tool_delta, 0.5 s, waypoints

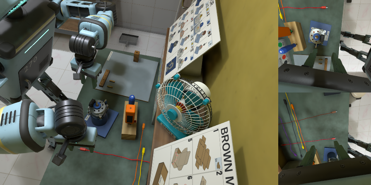R -134 652 232, 0 100 -1, -100 0 7, 58. L -157 674 528, -1 100 -3, -92 0 39, 45. Base. Camera 943, 7 81 59, 100 -9 0

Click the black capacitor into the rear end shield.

R500500500 L497502495500497500525
